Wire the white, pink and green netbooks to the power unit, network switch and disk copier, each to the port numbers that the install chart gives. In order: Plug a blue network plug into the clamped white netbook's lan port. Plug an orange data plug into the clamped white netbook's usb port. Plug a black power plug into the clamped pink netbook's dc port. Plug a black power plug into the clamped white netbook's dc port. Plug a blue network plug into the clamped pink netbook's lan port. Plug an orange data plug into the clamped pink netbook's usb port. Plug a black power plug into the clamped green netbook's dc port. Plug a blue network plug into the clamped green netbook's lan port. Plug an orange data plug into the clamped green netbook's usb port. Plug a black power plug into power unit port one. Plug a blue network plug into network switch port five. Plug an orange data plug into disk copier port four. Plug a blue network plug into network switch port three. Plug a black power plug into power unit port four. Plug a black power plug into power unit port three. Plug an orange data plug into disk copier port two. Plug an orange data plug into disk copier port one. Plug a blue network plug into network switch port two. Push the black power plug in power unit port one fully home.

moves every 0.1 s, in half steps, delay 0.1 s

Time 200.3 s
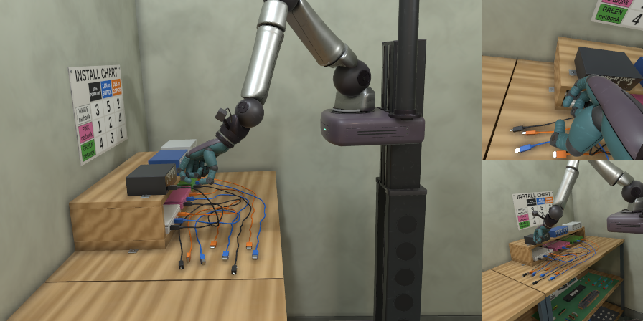C512 R469573530482590461408498539012t518528607i518566608m506543574r490540566l478539559e532452577

R503536481502452498500
R503544481500452498500
R502560484500452498500
R502578484500452500500
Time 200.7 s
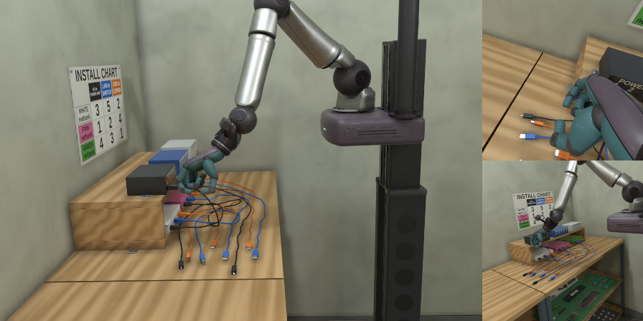C512 R469580526495591459401499511012t518528607i518566608m506543574r490540566l478539559e526457582

R500598486500456500500
R500610488500462500500
R501606494498470498500
R501592496498478500500
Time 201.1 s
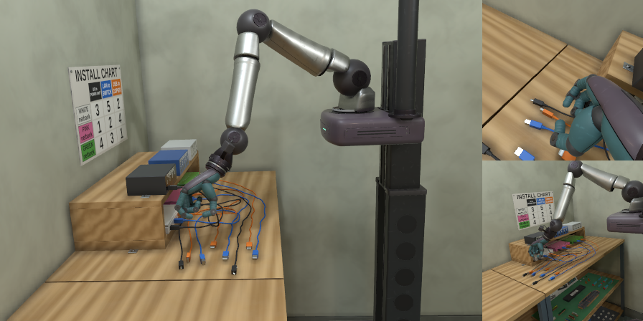C512 R470596523505592460401500486012t518528607i518566608m506543574r490540566l478539559e514471590

R502568498498484500500
R502546498500488500500
R500524500
R500510500
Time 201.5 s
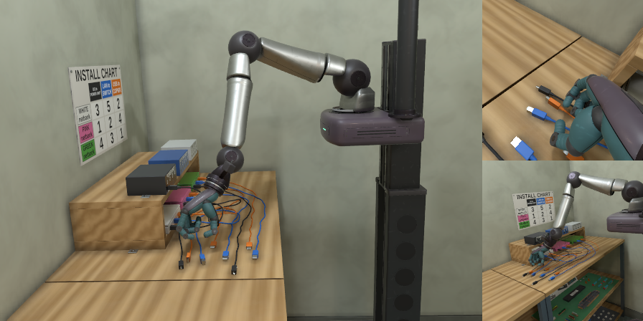C512 R470608523510592461403500476012t518528607i518566608m506543574r490540566l478539559e506486595

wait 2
R502498502
hold
R504498501498502500500t498489501i498512500
R508496497497506496500t497482509i497521513
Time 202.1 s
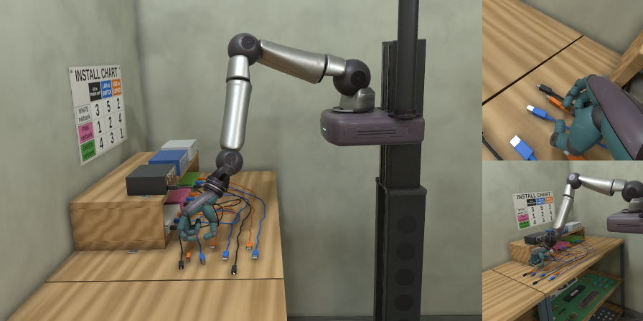C512 R470609523510591461403500476012t518528607i518566608m506543574r490540566l478539559e506487595

R513496494497512492500t498480515i498519517
R517494489496514490500t501486514
R521496489494516489500t502492508i500504505
R521496491494516489500t500498503
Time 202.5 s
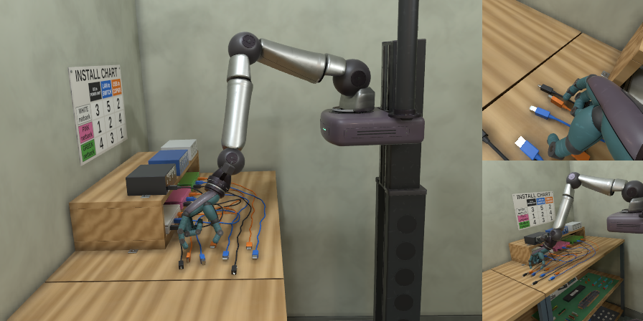C512 R471608521511590459402503481044t516507621i515588624m506543574r490540566l478539559e507486593

R521496489494516489500t500498502i500502501
R519494489494516489500
R519496489494516489500t499499500
R519496489494518487500
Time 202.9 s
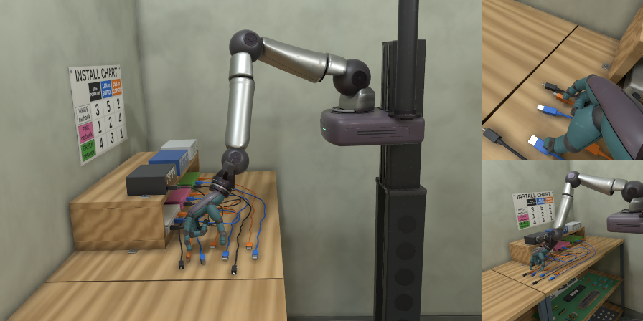C512 R474608519513588455401509490049t516503625i515591625m506543574r490540566l478539559e508485591

R519496489496516488500
R517496491496514490500
R514496496497508494500
hold
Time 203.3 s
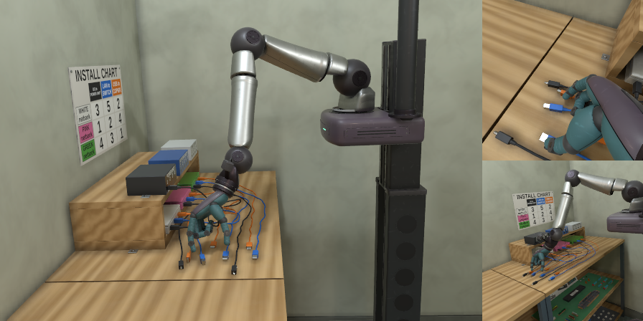C512 R477607517514586451401516499048t515503624i515591626m506543574r490540566l478539559e509483588

R504502499
R502512500
R502520500
R502524502
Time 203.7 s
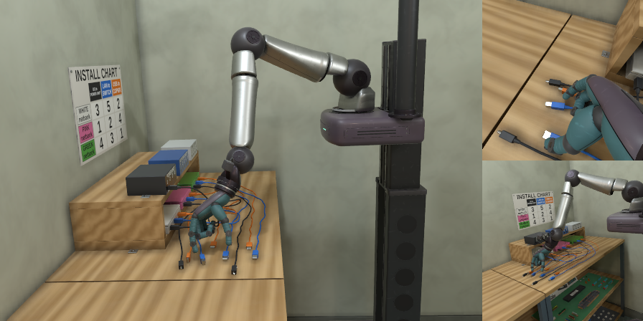C512 R478608517515585450401517501048t515503624i515591626m506543574r490540566l478539559e509484587

R496522503
R490518504
R480510503
R474504502
